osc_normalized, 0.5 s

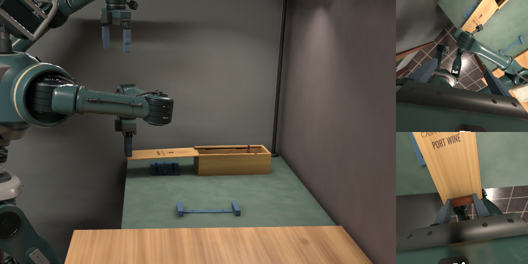R 390 -128 928, 1 0 -100, -47 -88 0, 46. L 348 -123 1295, 0 0 -100, 0 -100 0, 110. Base. Camera -587 -1551 1486, 65 71 -27, 74 -67 3

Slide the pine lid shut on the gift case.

[0.052, 0.009, -0.020, 0.002, 0.001, -0.060, 0.34, 0.000, 0.000, 0.000, 0.000, 0.000, 0.000, -1.00, 0.000, 0.000, 0.000]
